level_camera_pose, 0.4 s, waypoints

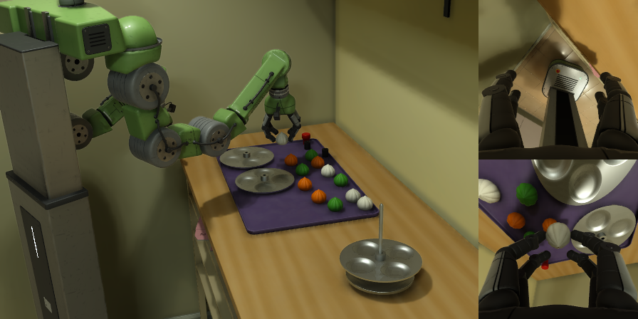R 92 698 1871, 5 96 26, -99 1 16, 36, tips 19 -26 146, 18 27 147, -18 22 145, -18 -21 145. L -304 762 1958, 0 100 0, 83 0 -56, 126, tips 18 74 147, 18 -74 147, -18 -74 147, -18 74 147. Base. Camera 1663, -2 38 92, 100 6 0
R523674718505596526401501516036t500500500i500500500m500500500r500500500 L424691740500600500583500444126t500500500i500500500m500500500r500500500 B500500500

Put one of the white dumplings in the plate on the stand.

R529672679510597524407500537022t500503499i500495499 L424690740500600500583500444126
